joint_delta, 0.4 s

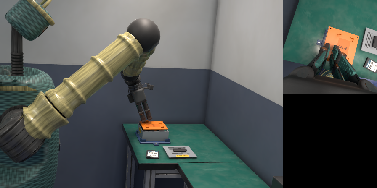R joints 131 -5 66 101 106 64 101, 613 276 897, 38 -3 -92, -6 -100 1, 11. Torso joints 443. Base. Camera 146 -1425 1430, 24 94 -23, 97 -23 6

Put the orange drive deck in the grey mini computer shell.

R493502497501500496500490 B500500500
